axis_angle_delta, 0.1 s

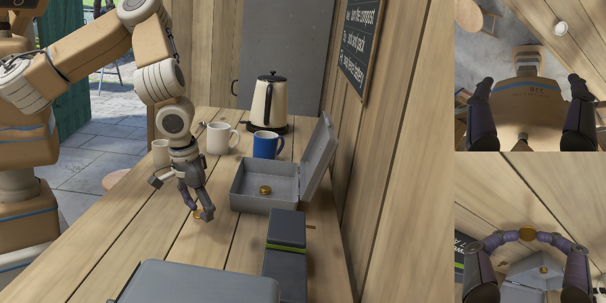R 293 -568 905, 24 0 -97, 0 100 0, 25, tips 0 -25 130, 0 17 131. L 281 -40 1267, 0 0 -100, 0 -100 0, 126, tips 0 75 146, 0 -74 147. Camera -86 -1182 1333, 55 75 -36, 82 -57 6

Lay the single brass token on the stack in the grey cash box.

right position: 3.5 0.9 3.5; rotation: 0.93 0.15 0.34 0.1; gripper: 1.1; thumb: 0.0 0.7 -0.3; index: 0.0 -1.0 -0.5
left position: 0.0 0.0 0.0
